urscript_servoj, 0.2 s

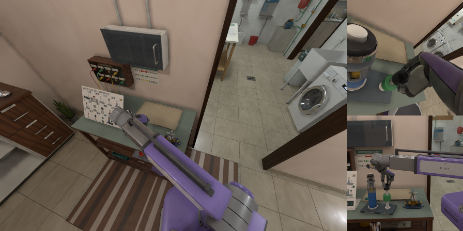R joints -53 92 128 -36 -96 96, 502 424 202, 0 1 -100, 71 -70 -1, 34, tips 15 21 122, 24 71 123, 6 69 122, -8 28 65, -17 31 57. Torso joints 661. Base. Head 4 49. Camera 32 178 863, 65 4 -76, 7 -100 0
servoj([-0.9310, 1.5990, 0.128, -0.6345, -1.6729, 1.6679])
rq_move(163)
set_thumb([0.015, 0.021, 0.122])
set_index([0.024, 0.071, 0.123])
set_middle([0.006, 0.069, 0.122])
set_ring([-0.008, 0.028, 0.065])
set_little([-0.017, 0.031, 0.057])
set_torso([0.661])
set_base([0.000, 0.000, 0.0000])
set_head([0.0679, 0.8558])

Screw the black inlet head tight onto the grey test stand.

servoj([-0.9185, 1.5959, 0.174, -0.5792, -1.9055, 1.9992])
rq_move(204)
set_thumb([0.017, 0.033, 0.119])
set_index([0.023, 0.067, 0.122])
set_middle([0.006, 0.066, 0.121])
set_little([-0.016, 0.031, 0.058])
set_base([0.000, 0.000, -0.0001])
